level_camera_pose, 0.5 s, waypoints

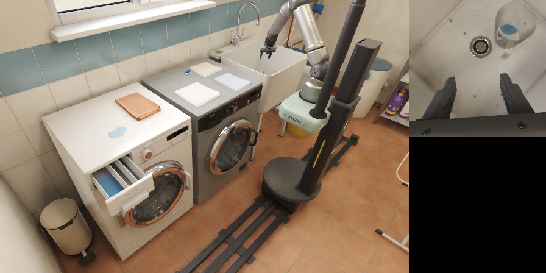R 465 754 1840, -1 90 45, 100 0 3, 55. Base. Camera 1652, 1 64 77, 100 -1 0
R616689710499590545600500503055 B500500500

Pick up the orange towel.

R587663685484591538592500539055
